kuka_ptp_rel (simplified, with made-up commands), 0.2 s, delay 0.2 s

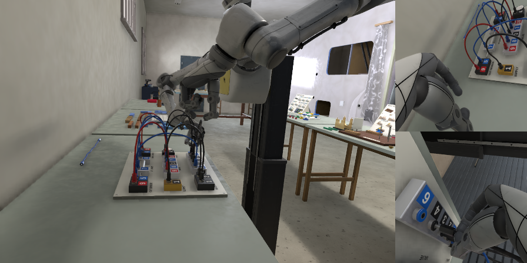R joints 55 49 -109 123 -76 7 40, 253 10 96, 34 74 -58, -93 35 -10, 0, tips 18 43 123, 19 57 125, 7 49 67, -11 47 60. L joints 80 135 -116 113 -35 47 94, 312 540 304, 0 0 -100, -71 70 0, 12, tips 16 -30 122, 18 -71 124, 7 -47 80, -11 -43 71. Torso joints 862. Base. Camera 418 1174 400, -16 -97 -20, -99 15 5

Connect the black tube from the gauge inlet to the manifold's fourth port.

R: PTP_REL {A1 -0.67, A2 -0.17, A3 0.31, A4 -0.48, A5 0.12, A6 0.24, A7 -0.56}
R: GRIP(0.4)
L: GRIP(12.6)
